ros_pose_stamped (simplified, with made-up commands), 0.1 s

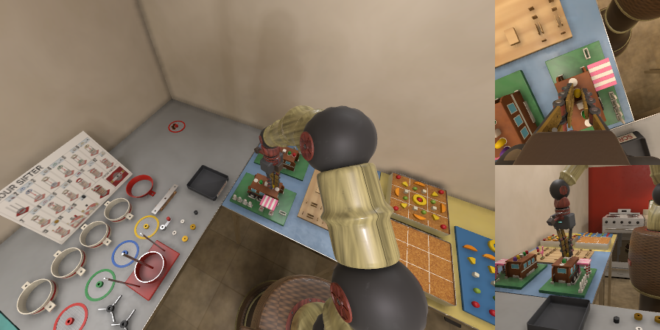R 541 195 127, -9 -14 -99, -84 54 0, 17. Base. Camera 50 210 935, 57 12 -81, 21 -98 0
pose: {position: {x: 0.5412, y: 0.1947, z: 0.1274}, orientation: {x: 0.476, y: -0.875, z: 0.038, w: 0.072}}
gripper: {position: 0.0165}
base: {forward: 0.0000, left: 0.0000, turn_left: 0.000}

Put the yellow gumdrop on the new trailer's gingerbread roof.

pose: {position: {x: 0.5415, y: 0.1945, z: 0.1257}, orientation: {x: 0.476, y: -0.875, z: 0.038, w: 0.073}}
gripper: {position: 0.0143}
base: {forward: 0.0001, left: 0.0000, turn_left: 0.000}
